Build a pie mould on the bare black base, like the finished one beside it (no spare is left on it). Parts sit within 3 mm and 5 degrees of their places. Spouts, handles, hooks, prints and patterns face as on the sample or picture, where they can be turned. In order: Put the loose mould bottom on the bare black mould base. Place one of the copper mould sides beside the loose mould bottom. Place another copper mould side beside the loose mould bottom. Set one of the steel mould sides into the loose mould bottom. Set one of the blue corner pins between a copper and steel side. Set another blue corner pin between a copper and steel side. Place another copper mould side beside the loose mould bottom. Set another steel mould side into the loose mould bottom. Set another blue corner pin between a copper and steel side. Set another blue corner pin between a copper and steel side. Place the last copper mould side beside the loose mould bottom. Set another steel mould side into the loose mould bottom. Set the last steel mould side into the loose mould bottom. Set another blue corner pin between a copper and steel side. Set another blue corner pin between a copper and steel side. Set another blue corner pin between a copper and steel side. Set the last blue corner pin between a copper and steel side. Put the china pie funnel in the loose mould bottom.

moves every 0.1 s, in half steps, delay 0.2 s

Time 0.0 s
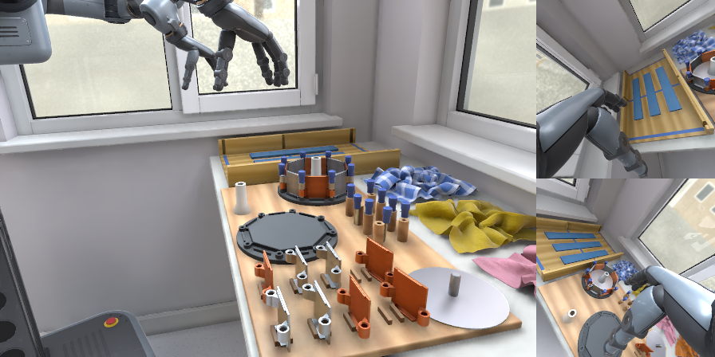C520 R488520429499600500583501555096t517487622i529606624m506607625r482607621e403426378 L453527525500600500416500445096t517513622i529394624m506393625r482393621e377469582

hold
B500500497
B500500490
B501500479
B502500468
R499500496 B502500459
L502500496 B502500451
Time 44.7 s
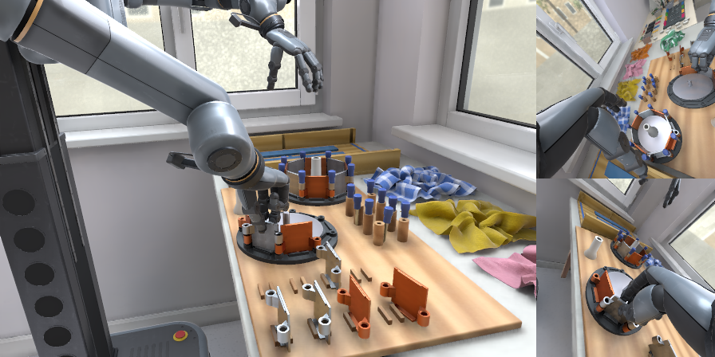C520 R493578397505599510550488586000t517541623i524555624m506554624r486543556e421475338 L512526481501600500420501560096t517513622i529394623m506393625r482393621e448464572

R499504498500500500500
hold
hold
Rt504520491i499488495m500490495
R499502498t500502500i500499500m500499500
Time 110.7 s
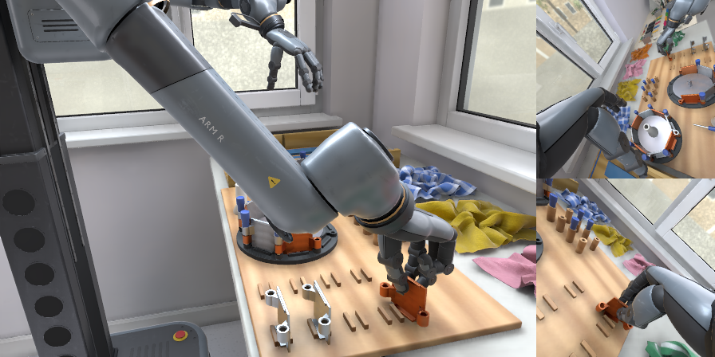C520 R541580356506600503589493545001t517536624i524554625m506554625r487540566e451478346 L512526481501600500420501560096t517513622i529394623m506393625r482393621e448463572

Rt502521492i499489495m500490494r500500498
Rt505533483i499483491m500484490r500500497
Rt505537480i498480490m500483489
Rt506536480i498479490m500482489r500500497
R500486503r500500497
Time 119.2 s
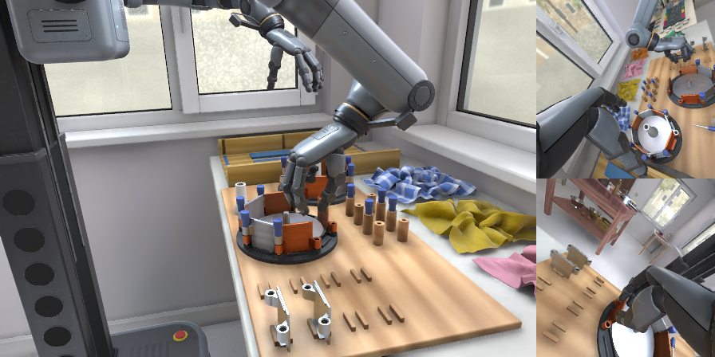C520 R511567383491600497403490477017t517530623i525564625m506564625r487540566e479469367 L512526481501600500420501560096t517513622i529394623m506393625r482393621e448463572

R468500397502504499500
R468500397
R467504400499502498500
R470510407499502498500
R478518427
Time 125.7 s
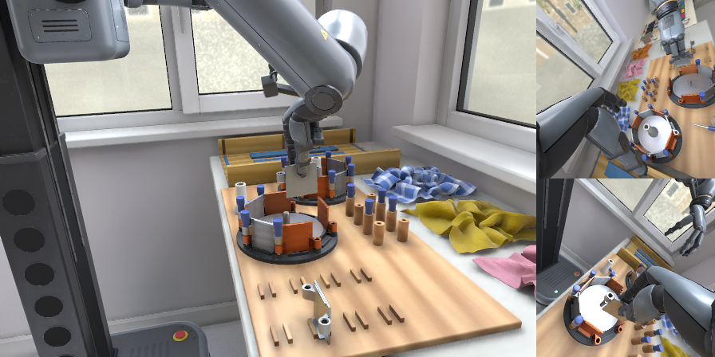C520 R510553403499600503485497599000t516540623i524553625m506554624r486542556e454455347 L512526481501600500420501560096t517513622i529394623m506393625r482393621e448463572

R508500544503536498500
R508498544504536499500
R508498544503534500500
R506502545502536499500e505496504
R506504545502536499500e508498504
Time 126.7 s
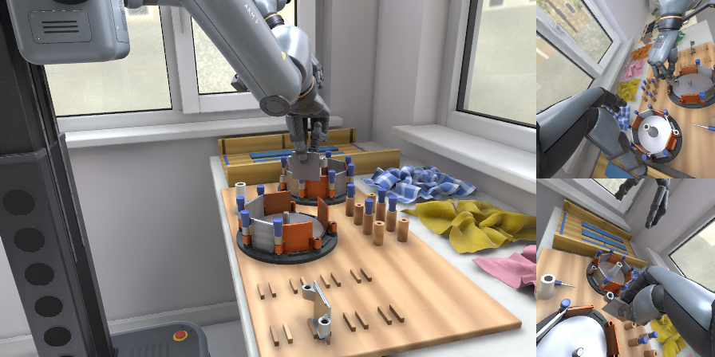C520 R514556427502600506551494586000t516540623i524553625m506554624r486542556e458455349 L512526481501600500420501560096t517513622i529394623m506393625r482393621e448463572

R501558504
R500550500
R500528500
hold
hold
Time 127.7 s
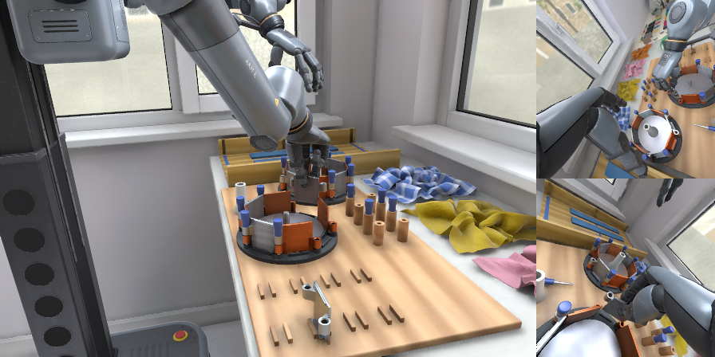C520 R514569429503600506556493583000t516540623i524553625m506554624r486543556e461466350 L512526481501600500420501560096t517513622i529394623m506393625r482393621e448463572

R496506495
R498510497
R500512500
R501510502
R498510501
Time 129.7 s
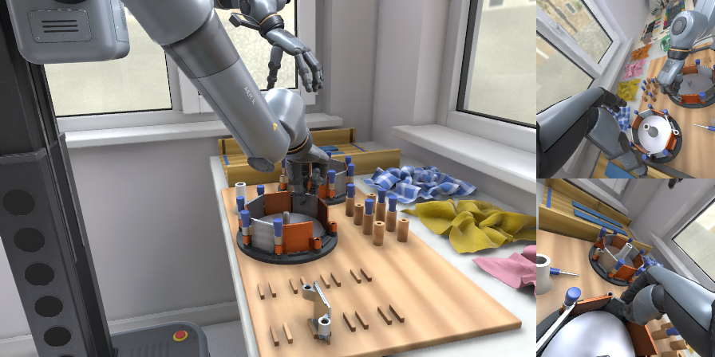C520 R513578428501600506556495582000t516538624i524554626m506554624r486543556e461474351 L512526481501600500420501560096t517513622i529394623m506393625r482393621e448463572

R500500500t500499499i500505500m500502499
R500494500t500498500i500503500m500503500
R500476500t500493499i501511500m500508500r500499503
R499460496500502500500t500492500i501508499m500509501r500499505
R498454471498508501500i501505499m500506501r500499505
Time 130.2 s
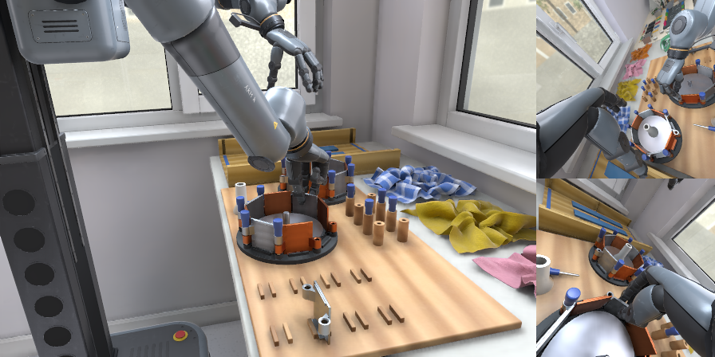C520 R513574427501600506557495582010t516534624i525561626m506561624r487542558e461471351 L512526481501600500420501560096t517513622i529394623m506393625r482393621e448463572

R498454444498516501500t500497500m500501500r500499505
R496468425500522500500r500499505
R495488416499524498500m500499500r500499504
R496498418499522498500r500499503
R499500426499520498500
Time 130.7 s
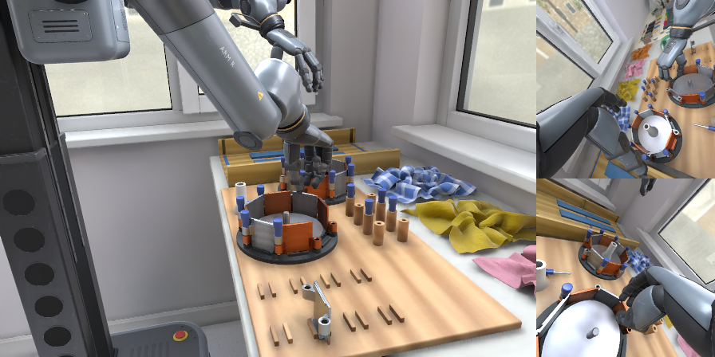C520 R513566412501600504569496573018t516530623i525564625m506564624r487541565e450462344 L512526481501600500420501560096t517513622i529394623m506393625r482393621e448463572

R500500430500520500500
R500500430500520500500
R498502427499520498500
R496502425499522498500
R497500412500526497500
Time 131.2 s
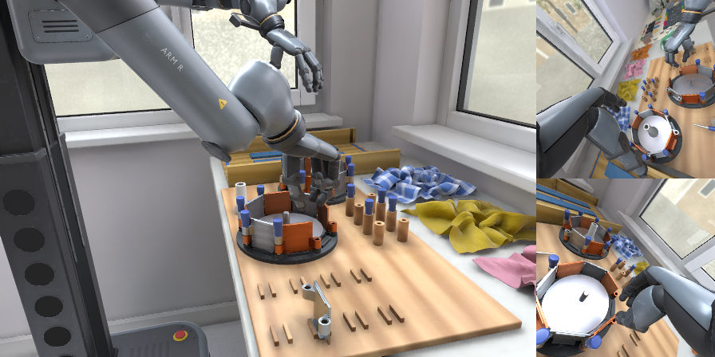C520 R512566393503600504581496559018t516530623i525564625m506564625r487540566e436462340 L512526481501600500420501560096t517513622i529394623m506393625r482393621e448463572

R498500404500528497500
R497500395499528498500
R498500397499528498500
R497506400499530498500
R498512404499528498500
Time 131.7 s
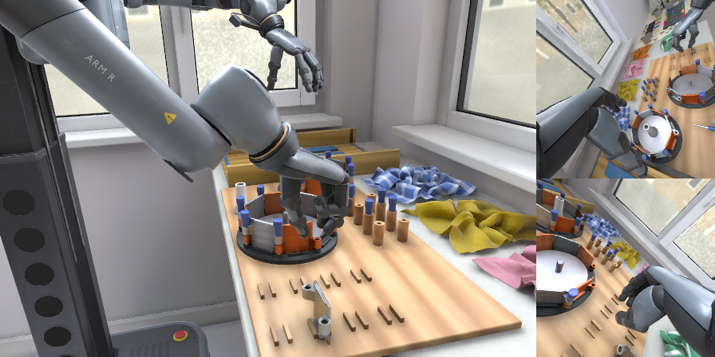C520 R512566367505600503593494536018t516530623i525564625m506564625r487540566e422464337 L512526481501600500420501560096t517513622i529394623m506393625r482393621e448463572

R499520428499520498500
R499524458499512498500
R500518480500508500500
hold
hold
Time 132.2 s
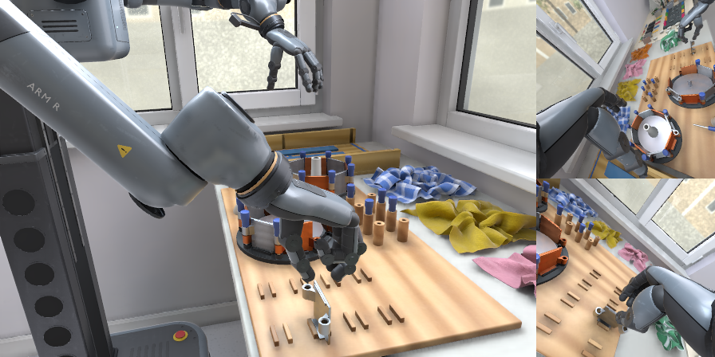C520 R511571350506600502598493520018t516530623i525564625m506564625r487540566e417469337 L512526481501600500420501560096t517513622i529394623m506393625r482393621e448463572

hold
R500510500
R500522500
R500528500
R500530500499498498500
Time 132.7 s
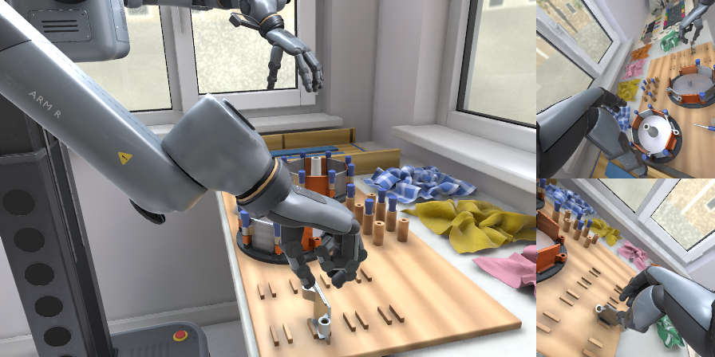C520 R511573350506600501598494519018t516530623i525564625m506564625r487540566e417472337 L512526481501600500420501560096t517513622i529394623m506393625r482393621e448463572

R500528500
R498522501
R498512501
hold
hold
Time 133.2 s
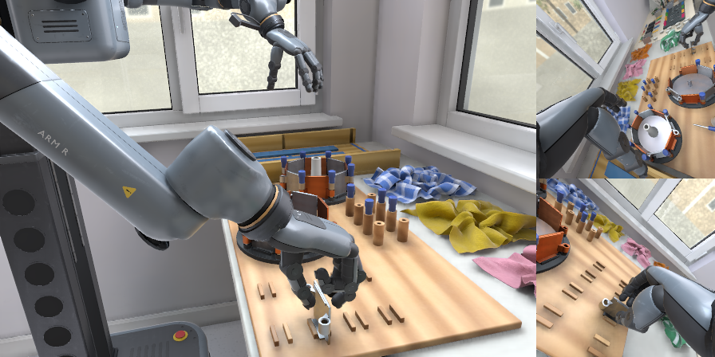C520 R511580350507600501598493520018t516530623i525564625m506564625r487540566e417478338 L512526481501600500420501560096t517513622i529394623m506393625r482393621e448463572

Rt501502500i500496500m500497500
Rt501504500i499494500m500495500
Rt500504500i499494500m500494500
Rt500504500i499493499m500494499
Rt500504500i499493499m500494499
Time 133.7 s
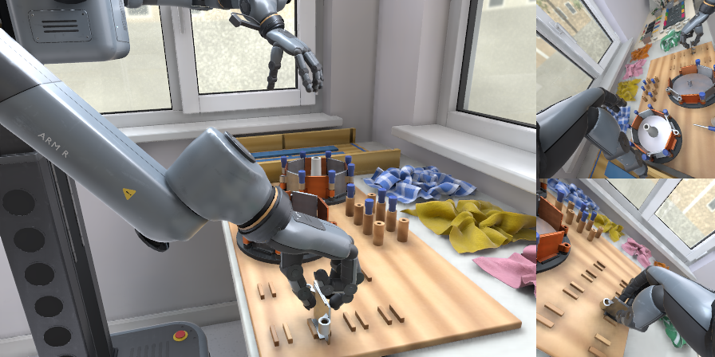C520 R511580350507600501598493520010t517533623i525559625m506559625r487540566e417478338 L512526481501600500420501560096t517513622i529394623m506393625r482393621e448463572

Rt500504500m500495500
Rt500504500i500496500m500496500
Rt500501500i500501500m500501500
Rt502514495i499493497m500495496r500500499
Rt504528487i499486493m500488492r500500497
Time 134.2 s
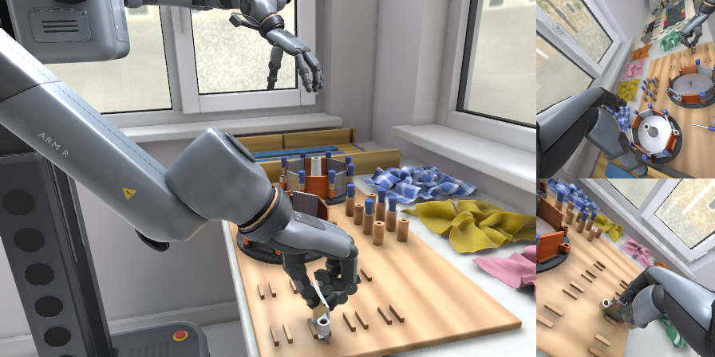C520 R511580350507600501598493520001t517536624i524553625m506554625r487540566e417478338 L512526481501600500420501560096t517513622i529394623m506393625r482393621e448463572

R500498500t505536481i498481491m500483490
R501486502t505533482i498481491r500500497
R501474504500498500500t505533482i498480490r500500497
R500470510500484500500m500484491
R502470516498470501500r500500497
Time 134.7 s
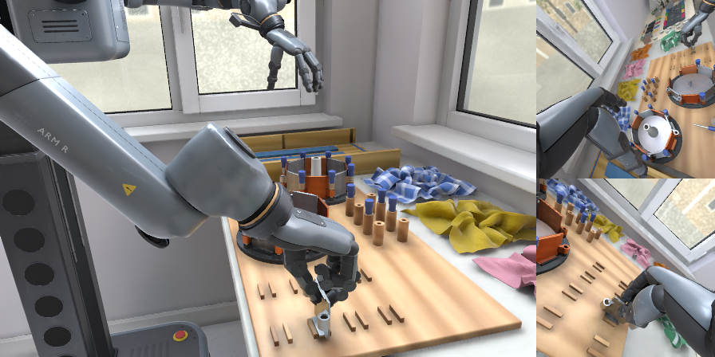C520 R511577350507600501598493521000t517540622i524553624m506553623r487540562e417476338 L512526481501600500420501560096t517513622i529394623m506393625r482393621e448463572

R504474519497464502500e519480498
R507476522498462501500r500501497
R505478524500462503500
R503480528500464503500
R506480528498462501500r500501498
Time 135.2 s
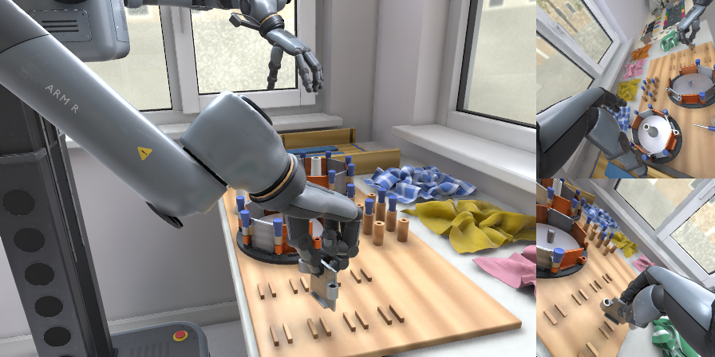C520 R513570356505600502584495554000t517540622i524553624m506552623r487541558e421471338 L512526481501600500420501560096t517513622i529394623m506393625r482393621e448463572

R503480528498462501500
R505480526498464501500
R505484526500464503500
R506482528500462503500
R504482529501462502500
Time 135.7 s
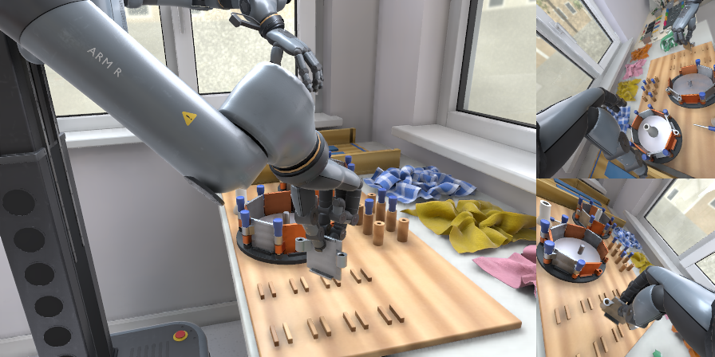C520 R514565363503600502563497578000t517540622i524553624m506552623r487542556e428468338 L512526481501600500420501560096t517513622i529394623m506393625r482393621e448463572

R504482529501462502500
R504484529498462501500
R504484529498464501500
R504482529501464502500
R504482529501462502500
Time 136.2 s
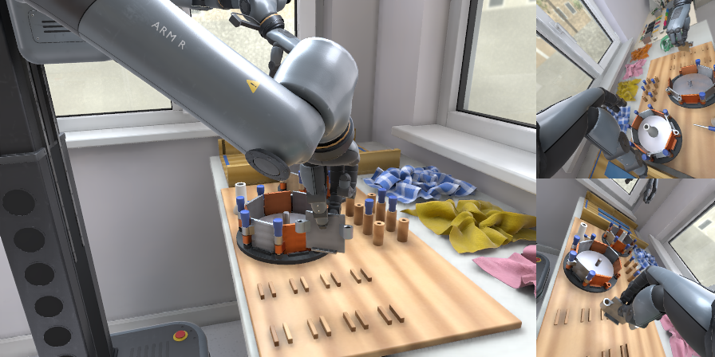C520 R515561371501600502531498595000t517540622i524553624m506552623r487542556e436470340 L512526481501600500420501560096t517513622i529394623m506393625r482393621e448463572

R504484529501462502500
R504484529501464502500
R506482528501464502500
R506482528500462500500
R504484529500462500500
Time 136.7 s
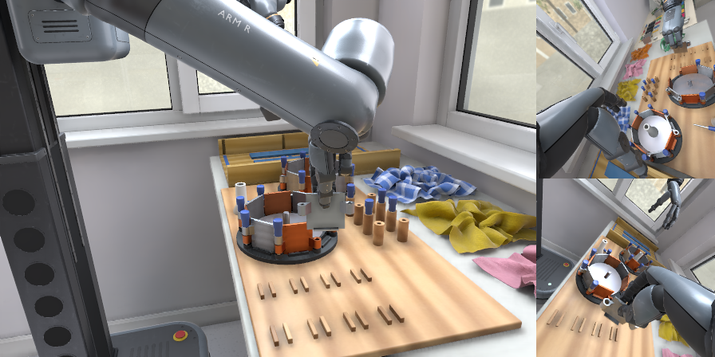C520 R516556379499600503496496600000t517540622i524553624m506552623r487542556e444475343 L512526481501600500420501560096t517513622i529394623m506393625r482393621e448463572

R504484529501464502500
R504482529501464502500
R504482529501464502500
R504482529501462502500
R504484529501462502500
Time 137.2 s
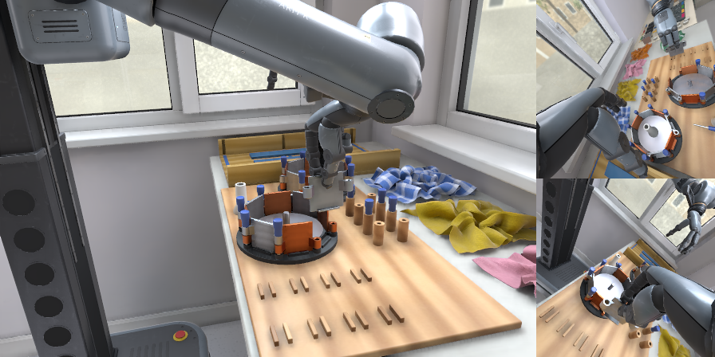C520 R518551387497600504458495591000t517540622i524553624m506552623r487542556e453479347 L512526481501600500420501560096t517513622i529394623m506393625r482393621e448463572

R504486529501462502500
R504486529501464502500
R506486531503464500500
R505488534502462499500
R503496530502464499500
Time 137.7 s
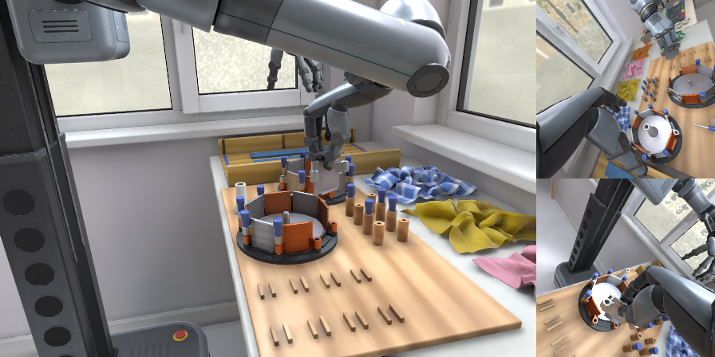C520 R519548395495600504432493573000t517540622i524553624m506552623r487542556e463482354 L512526481501600500420501560096t517513622i529394623m506393625r482393621e448463572

R504512525501472502500
R503532520501482502500
R501562512500492500500t506533482i498479489r500501500
R501586502
R500582500500500500500
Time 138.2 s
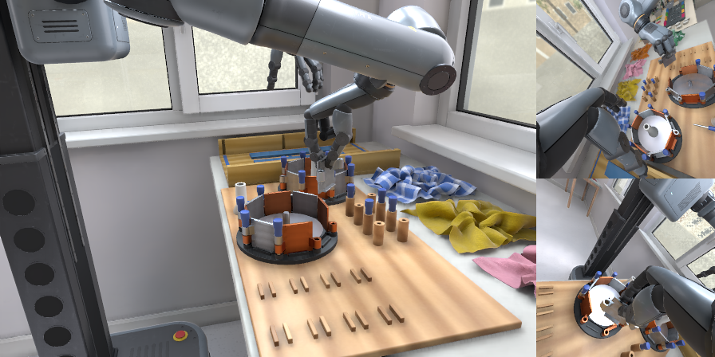C520 R520557401493600504417492555000t517540622i524553624m506552623r486542556e469487361 L512526481501600500420501560096t517513622i529394623m506393625r482393621e448463572

R500562500
R500534500
hold
hold
hold
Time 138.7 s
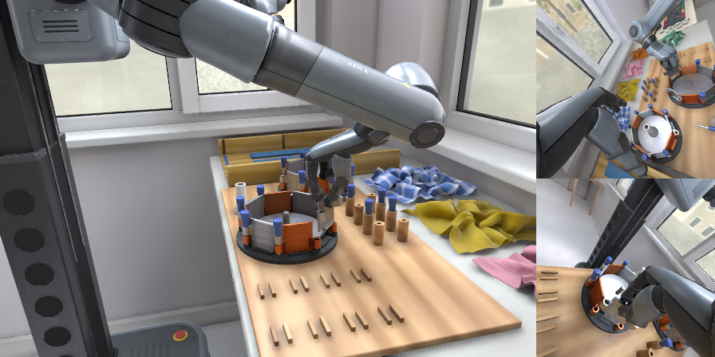C520 R520569401493600504417492555000t517540622i524553624m506552623r486543556e471493366 L512526481501600500420501560096t517513622i529394623m506393625r482393621e448463572

hold
hold
R498500501501498502500
R495504504501498504500
R494506505500496507500
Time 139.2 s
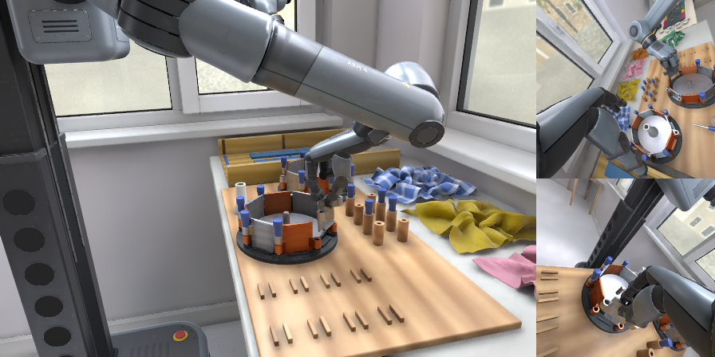C520 R520569401493600504417491555000t517540622i524553624m506552623r486543556e471493366 L512526481501600500420501560096t517513622i529394623m506393625r482393621e448463572

R494506505502496509500
R495508504
R498510501
R500512500
R500512500
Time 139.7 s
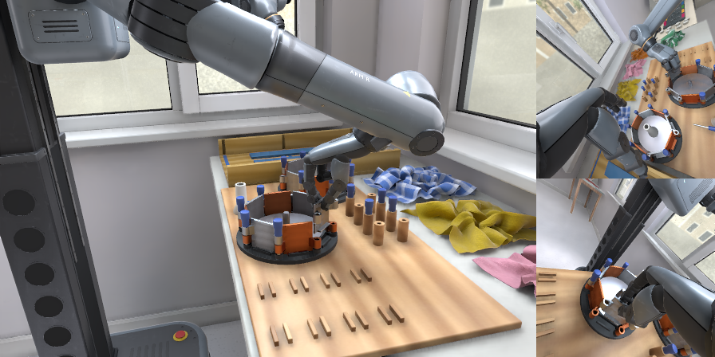C520 R519571401487599505416487553000t517540622i524553624m506552623r486543556e472494368 L512526481501600500420501560096t517513622i529394623m506393625r482393621e448463572

R500510500m500485492
R500510500
R500510500
R498510501
R498510501
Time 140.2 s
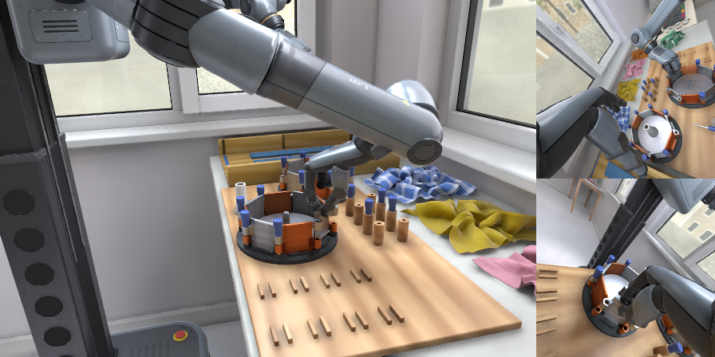C520 R519574401488599505416487553000t517540622i524553624m506552624r486543556e473496370 L512526481501600500420501560096t517513622i529394623m506393625r482393621e448463572

R498512501
R498510501
R500510500
R500510500
R500508500
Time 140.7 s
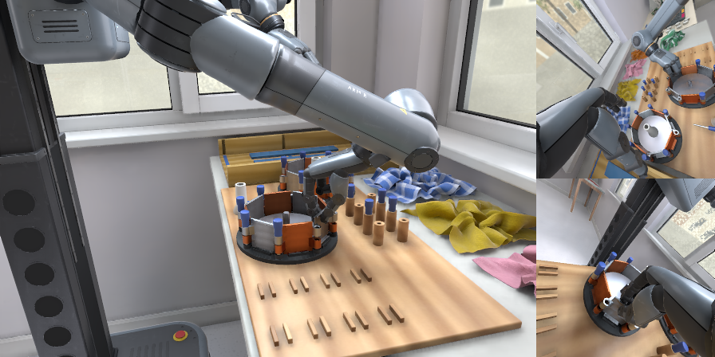C520 R519577402488599505416487553000t517540622i524553624m506552624r486543556e473497371 L512526481501600500420501560096t517513622i529394623m506393625r482393621e448463572

hold
hold
hold
R500502500t504522490i499485493m500490494
Rt501505498i500496499m500497499
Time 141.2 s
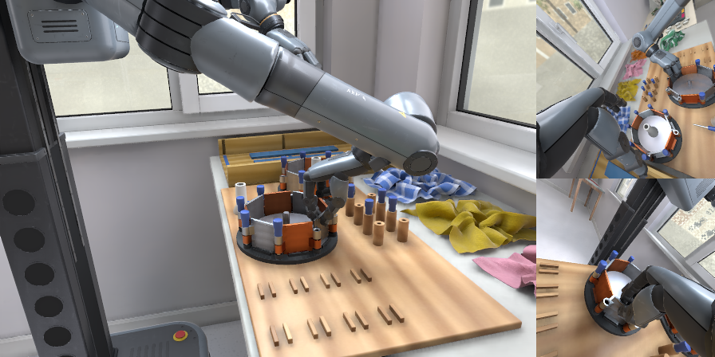C520 R519578402488599505416487553000t517540622i524553624m506552624r486543556e473498372 L512526481501600500420501560096t517513622i529394623m506393625r482393621e448463572

R500500500t500499500i500501500m500501500
Rt500499500i500502500m500502500
R500498500t500499500i500502500m500502500
R500494500t500498500i500502500m500502500
R500478500t500493500i501508500m500508500r500499502
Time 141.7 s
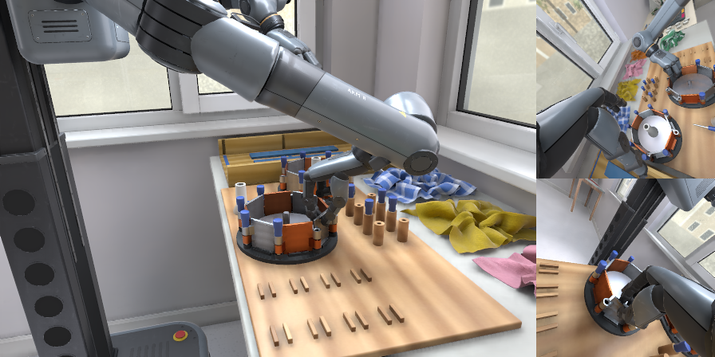C520 R519577402488599505416487553002t517537623i524556625m506555624r486543556e473497372 L512526481501600500420501560096t517513622i529394623m506393625r482393621e448463572

R501462502500502500500t500490500i501510500m500510500r500498506
R507456512500510500500t500493500r500497507
R514458525497518500500r500498506
R523468538496526498500t500499501r500500505
R529480546498532497500r500500503
